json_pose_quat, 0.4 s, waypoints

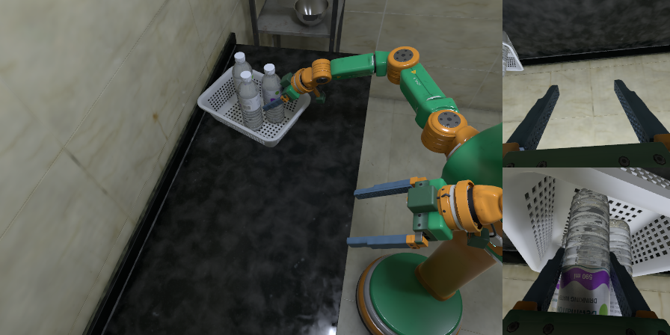R 237 -656 93, 42 -58 -70, 79 61 -2, 57. L 375 -99 359, 56 -57 -60, 71 70 0, 80. Camera 603 63 906, -19 -53 -83, -87 48 -11
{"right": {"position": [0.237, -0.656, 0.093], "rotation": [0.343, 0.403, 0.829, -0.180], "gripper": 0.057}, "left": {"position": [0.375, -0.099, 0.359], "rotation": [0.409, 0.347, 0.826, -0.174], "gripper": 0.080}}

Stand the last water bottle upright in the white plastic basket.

{"right": {"position": [0.238, -0.656, 0.094], "rotation": [0.340, 0.404, 0.831, -0.175], "gripper": 0.045}, "left": {"position": [0.376, -0.101, 0.359], "rotation": [0.407, 0.346, 0.828, -0.170]}}
